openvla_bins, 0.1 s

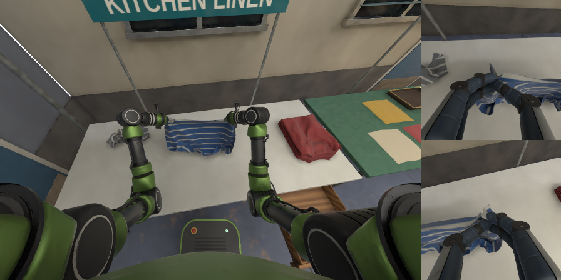R 123 -111 778, 5 -7 100, 100 0 -5, 0, tips 0 -8 144, 12 0 146, -12 2 146. L -238 -104 774, 5 -7 100, 100 0 -5, 0, tips 0 8 142, 12 0 145, -12 -2 145. Base. Head 0 55. Camera 1620, 0 -57 -82

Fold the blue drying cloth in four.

125 119 121 135 131 132 0 128 128 128 128 128 128 128 128 128 125 115 124 135 131 131 0 128 128 128 128 128 128 128 128 128 128 128 128 128 128
